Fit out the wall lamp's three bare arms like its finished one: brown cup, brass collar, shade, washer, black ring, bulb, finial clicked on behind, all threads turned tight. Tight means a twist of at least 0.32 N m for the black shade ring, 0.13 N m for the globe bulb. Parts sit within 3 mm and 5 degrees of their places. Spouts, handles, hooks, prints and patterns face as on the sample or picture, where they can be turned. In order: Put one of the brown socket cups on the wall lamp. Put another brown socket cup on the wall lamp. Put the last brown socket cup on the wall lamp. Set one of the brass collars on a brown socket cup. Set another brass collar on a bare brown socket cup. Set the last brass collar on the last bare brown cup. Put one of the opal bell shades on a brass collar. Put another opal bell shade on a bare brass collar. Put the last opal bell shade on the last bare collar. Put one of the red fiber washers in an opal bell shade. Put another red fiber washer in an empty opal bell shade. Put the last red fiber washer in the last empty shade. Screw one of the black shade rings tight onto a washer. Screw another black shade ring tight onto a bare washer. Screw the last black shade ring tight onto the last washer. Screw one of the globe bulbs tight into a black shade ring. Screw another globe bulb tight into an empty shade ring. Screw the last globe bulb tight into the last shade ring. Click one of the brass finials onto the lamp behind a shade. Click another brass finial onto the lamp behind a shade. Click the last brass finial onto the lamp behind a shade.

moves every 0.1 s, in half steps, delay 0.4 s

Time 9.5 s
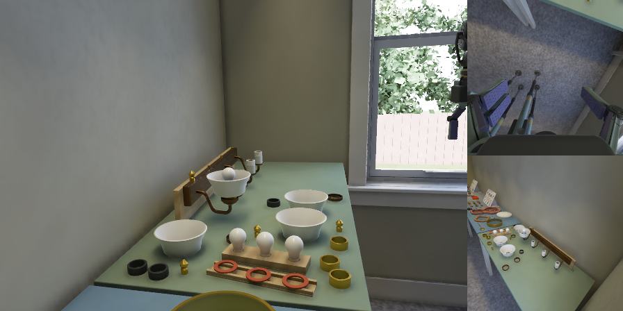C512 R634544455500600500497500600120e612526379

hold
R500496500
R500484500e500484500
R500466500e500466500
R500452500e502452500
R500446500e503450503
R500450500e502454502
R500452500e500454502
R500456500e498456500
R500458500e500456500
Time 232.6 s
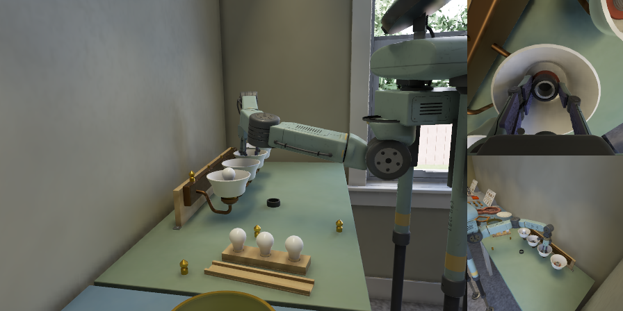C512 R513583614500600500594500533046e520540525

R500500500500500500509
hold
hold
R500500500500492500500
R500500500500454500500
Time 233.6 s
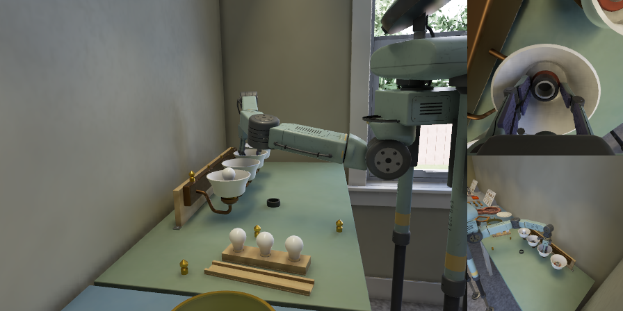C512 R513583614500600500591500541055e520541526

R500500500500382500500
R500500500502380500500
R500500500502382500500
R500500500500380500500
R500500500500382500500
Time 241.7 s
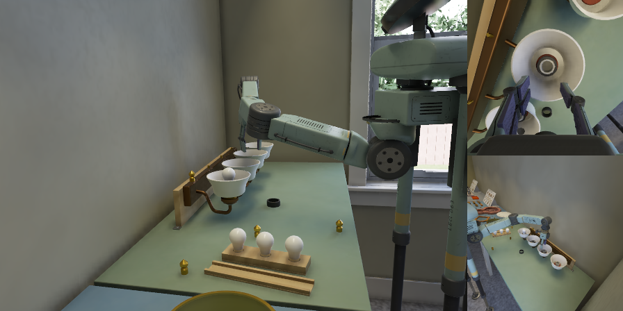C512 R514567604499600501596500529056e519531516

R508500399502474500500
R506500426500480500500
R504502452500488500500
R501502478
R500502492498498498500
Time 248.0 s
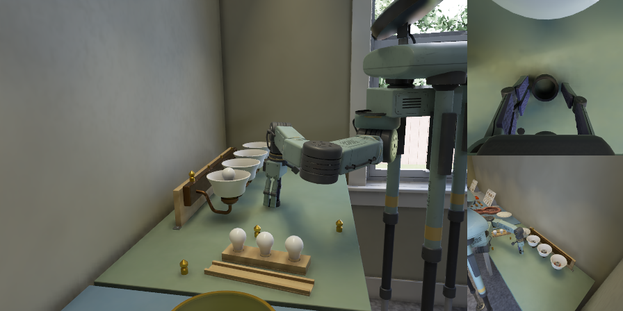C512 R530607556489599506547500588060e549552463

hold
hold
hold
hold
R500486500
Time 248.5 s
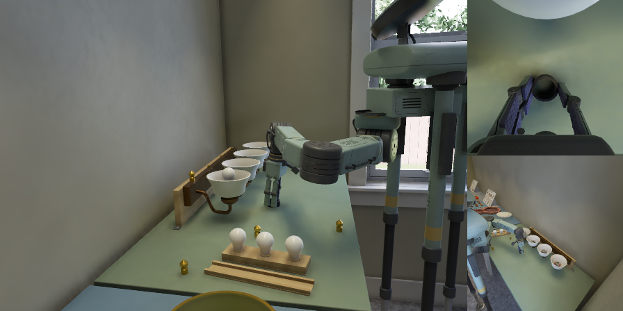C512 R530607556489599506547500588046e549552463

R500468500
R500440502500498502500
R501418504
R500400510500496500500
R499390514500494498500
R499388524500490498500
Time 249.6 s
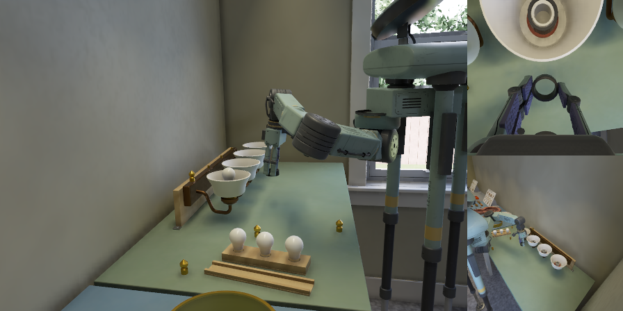C512 R530577560488599506542500591045e547537467

R493492597502460500500e456472599
R493500599502460500500e453490602
R493506597502462500500e452510606
R493506595502462502500e465502605
R495504595502462502500
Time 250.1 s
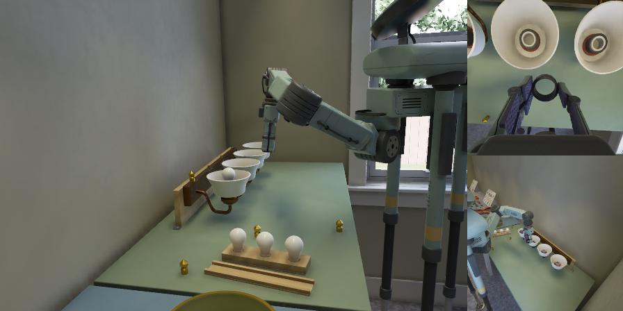C512 R529561579488599501516501599045e540518487

R493502597502460500500
R493504597502460500500e485508605
R493506595502462500500e487518606
R495506597500462502500e497512606
R495502595500462502500
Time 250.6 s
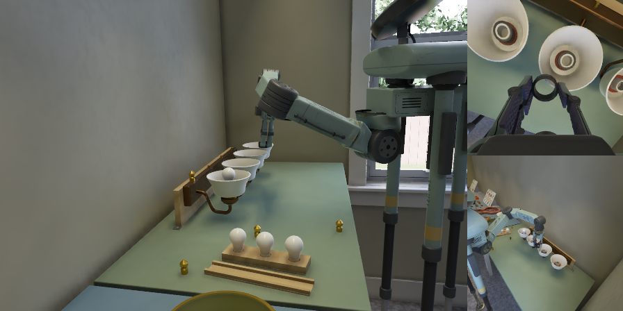C512 R527562604488599497481501598045e530516514

R495502597502460502500
R491506594502460500500
R491510596502460500500
R493518595502462502500
R495532587502466502500
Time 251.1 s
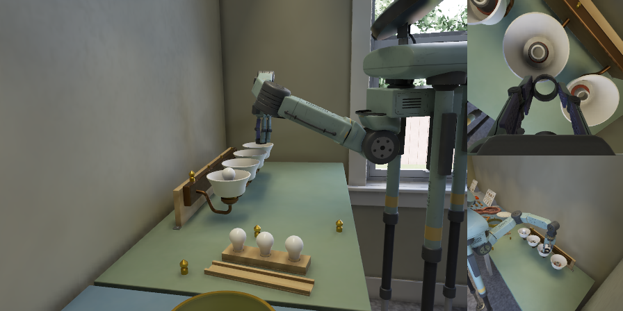C512 R526563629490599492449501586045e529517542

R494546574502470502500
R494544546502482502500
R496534520502492500500
R497520503
hold
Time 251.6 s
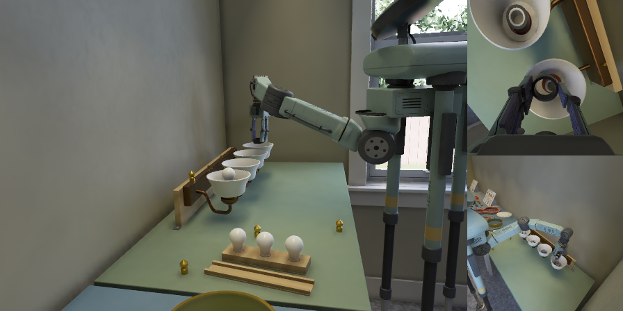C512 R525568652493599489423501564045e536521568

R498504500
hold
hold
hold
hold
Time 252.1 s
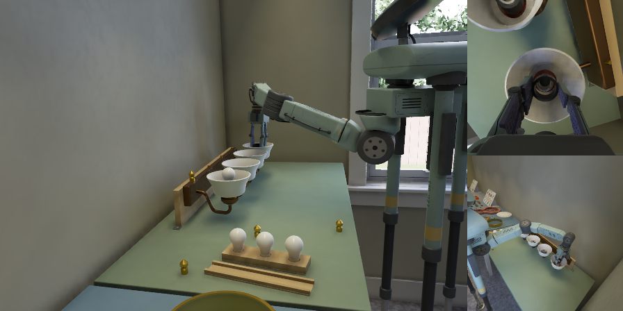C512 R524574656493599490419500559045e537525573

R502508500
R502518500
R502524500
R500524500
R500522500
R500520500
R500512500
R500504500
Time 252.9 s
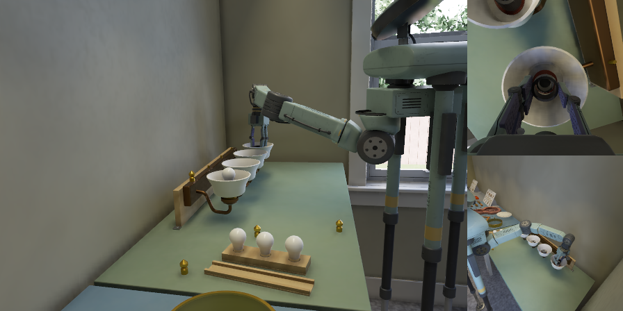C512 R524577656493599490420500559045e536526573

hold
hold
R500504500500542500500
R500504500500584500500
R500504500500608500500
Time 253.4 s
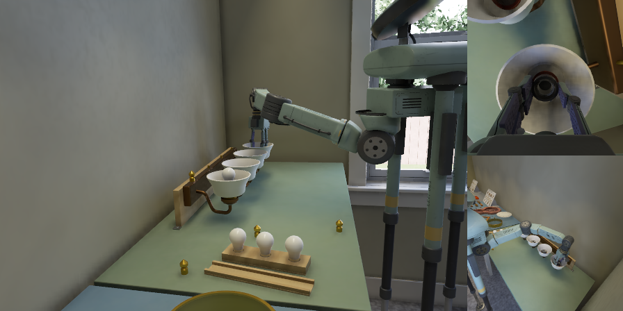C512 R524581656493599490420500559045e536528573

R500504500500610500500
R500504500500612500500
R500504500500608500500
R500502500500608500500
R500502500500608500500
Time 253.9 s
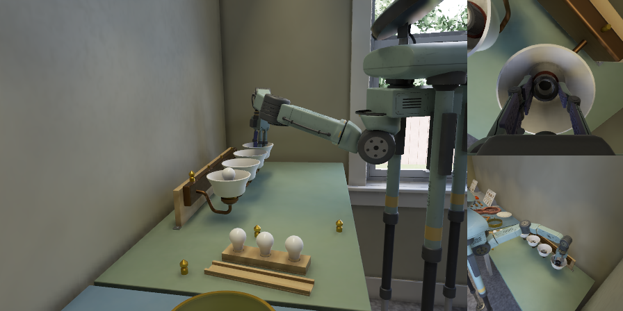C512 R524581656488599495463500593045e534528570

R500502500500610500500
R500502500500612500500
R500502500500610500500
R500502500500604500500
R500502500500566500500
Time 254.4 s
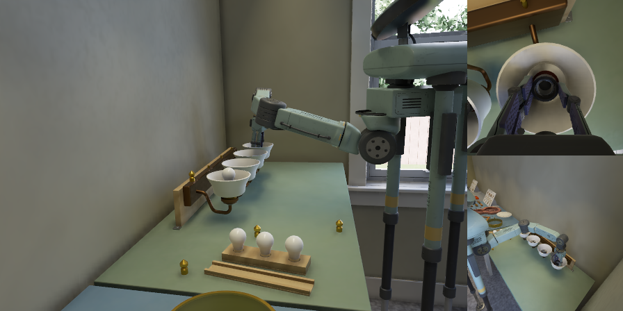C512 R524581656489599507554500584045e530531563

hold
hold
hold
R500502500500500500510
hold
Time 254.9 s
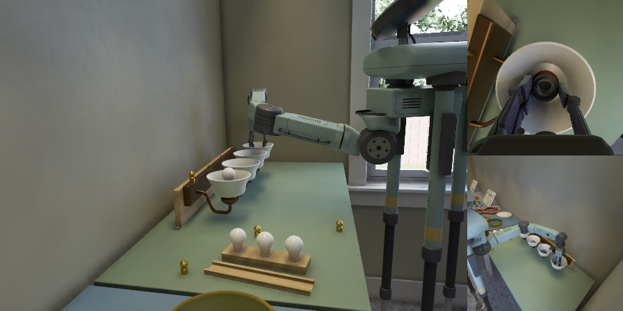C512 R524581656497599512598500522045e527536559

hold
hold
R500500500498476500500
R500500502498432500500
R502500502498396500500
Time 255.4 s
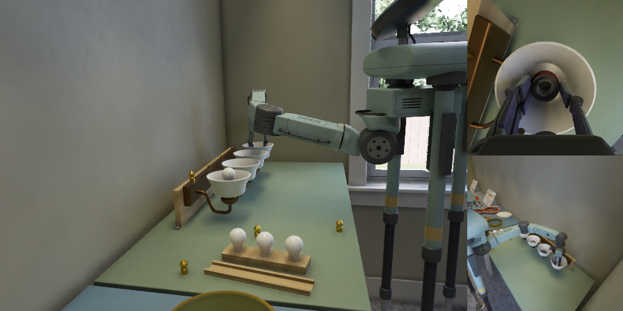C512 R524581656497599512598500521055e527536559

R500498500498384500500
R500500500498382498500
R500500502500382498500
R500500500500382498500
R500500500500382498500
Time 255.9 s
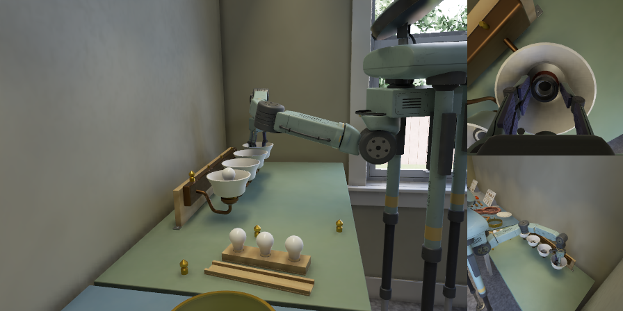C512 R524581656492599508575500566055e528534561

R500500500500382498500
R500500502500384498500
R500500502502382498500
R500500500502384498500
R498500498502384498500
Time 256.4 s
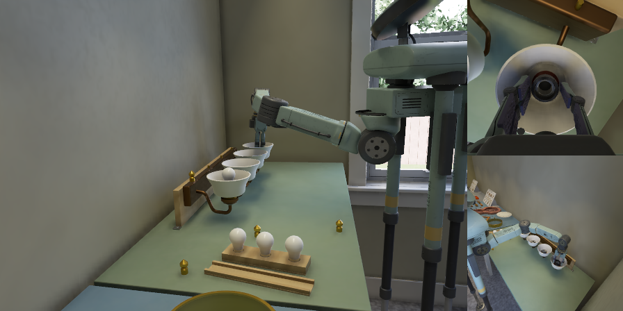C512 R524581656491600498482500598055e532529567

R498500500502384498500
R500500500502382498500
R500500500502384500500
R500500500503382503500
R500502500503384503500
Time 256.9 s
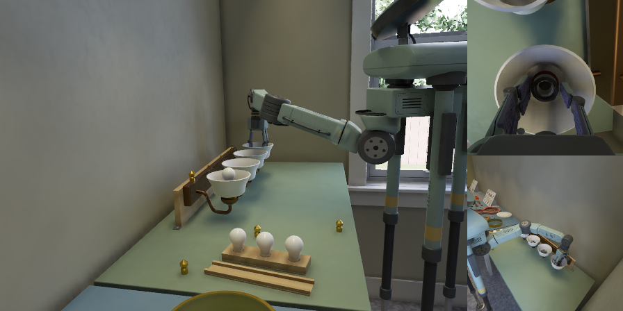C512 R524581656497600493406500534055e534528571

R500500500502384500500
R500500500502382500500
R500500500502382502500e497492487
R500500500501382504500
R500500500500384502500e493506492
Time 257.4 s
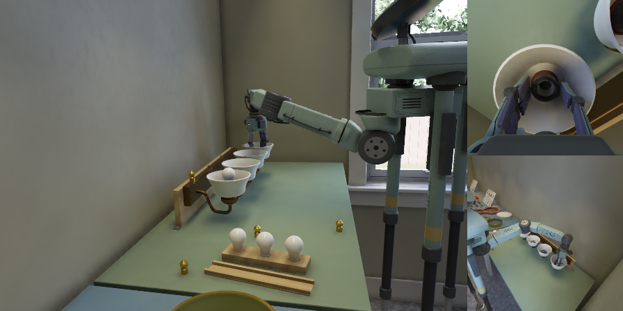C512 R524581656503600496422500437055e535526569

R500500500500384502500
R498502498500382502500e493510494
R500500500499382504500e497504495
R500500500500384502500
R502500502498382502500
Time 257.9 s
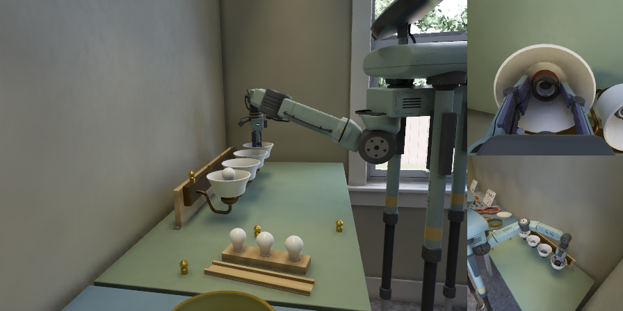C512 R524581656503600500515500401055e534524567

R500500500498408502485
R500500500500450500500
hold
R500500500500500500500
R500500500
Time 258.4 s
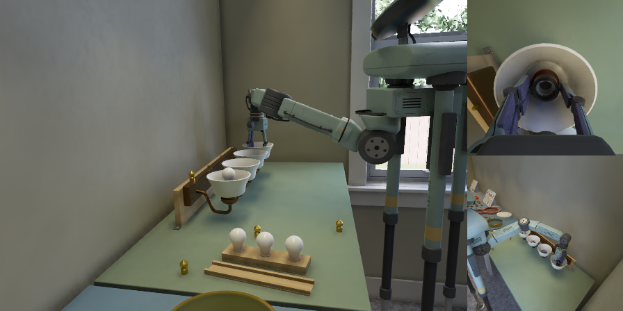C512 R524582656500600500592500461055e534523566

hold
R500500500500526500500
R500500500500570500500
R500500500500604500500
R500500500500618500500
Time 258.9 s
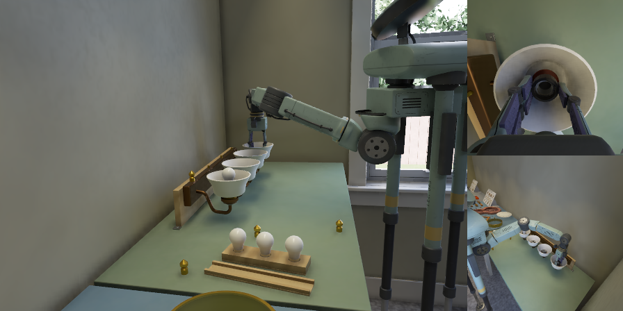C512 R524581656500600500596500473045e535522567

R500500500500618500500
R500500500500616500500
R500500500500620500500
R500500500500620500500
R500500500500620500500
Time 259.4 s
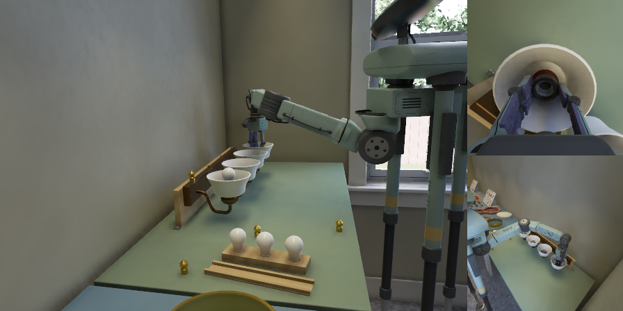C512 R524582656500600500554500416045e533525566

R500500500500618500500
R500500502500620500500
R500502502500620500500
R500500502500618500500
R500500502500618500500
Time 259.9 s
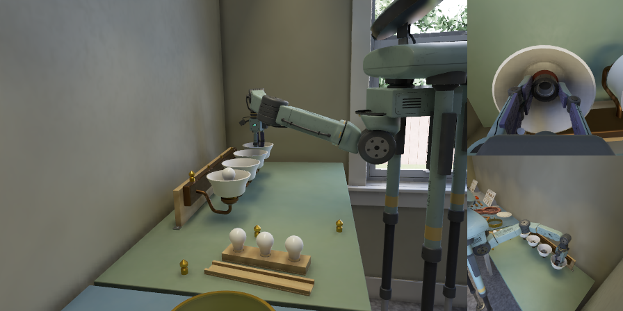C512 R524582656500600500455500411045e532529567

R500500502500620500500
R500500502500618500500
R500500502500618500500
R500500502500620500500
R500500502500620500500
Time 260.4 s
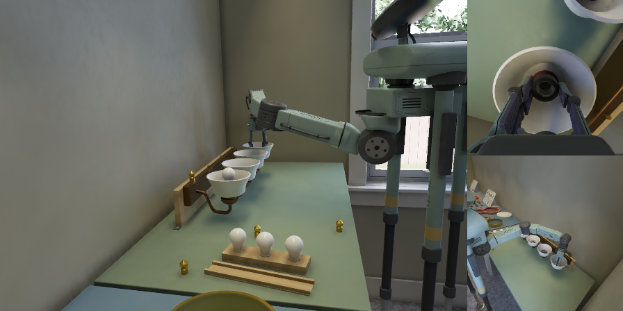C512 R524582656500600500400500495045e531533567

R500500502500618500500
R500500502500618500500
R500500500500618500500
R500500500500620500500
R500500500500620500500
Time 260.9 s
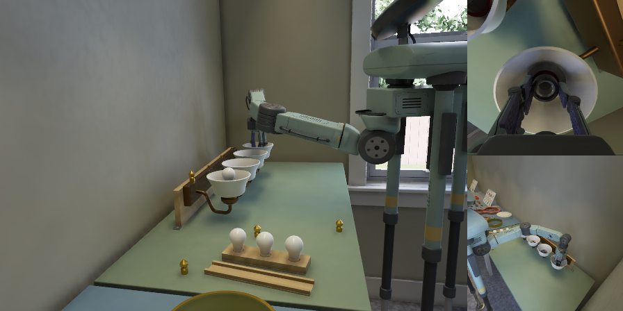C512 R524582656500600500446500584045e530536567

R500500500500616500500
R500500500500618500500
R500500500500618500500
R500500500500620500500
R500500500500594500500
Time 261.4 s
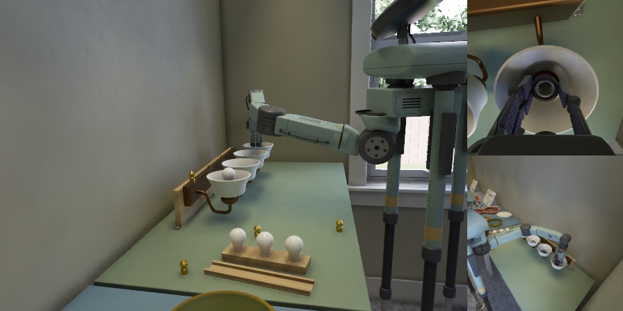C512 R524582656500600500546500589045e530538568

R500500500500550500500
hold
hold
R500500500500500500510
hold
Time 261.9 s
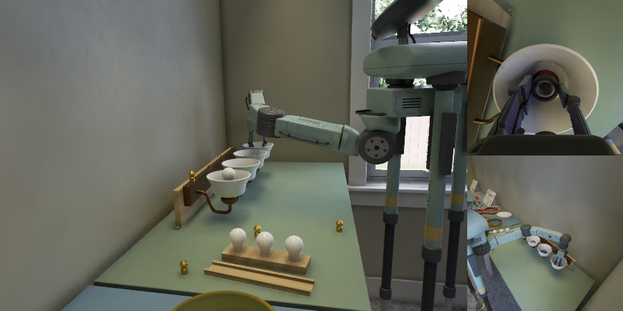C512 R524582656500600500599500517045e530539568

hold
hold
R500500500500492500500
R500500500500454500500
R500500500500412500500
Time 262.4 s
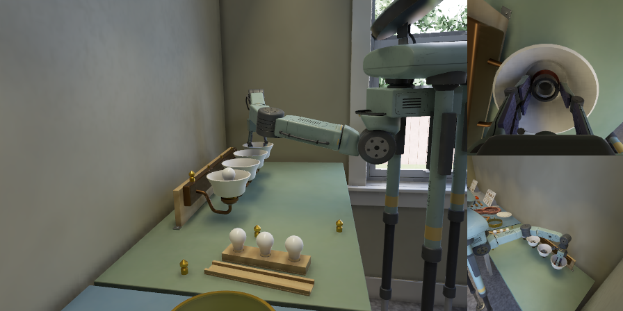C512 R524582656500600500599500515056e530539568

R500500500500388500500
R500500500500382500500
R500500500500382500500e500500500
R500500500500382500500
R500500500500382500500
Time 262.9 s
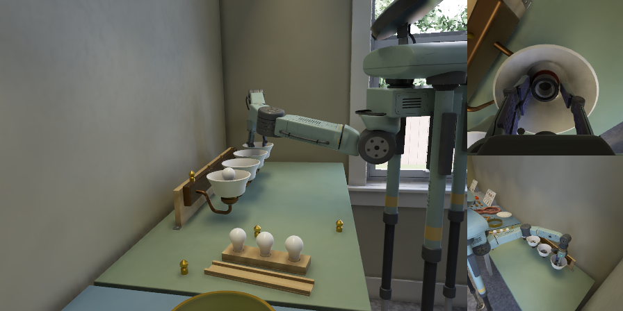C512 R524582656500600500584500554055e530539568

R500500500500384500500
R500500500500382500500
R500500500500380500500
R500500500500382500500
R500500500500380500500
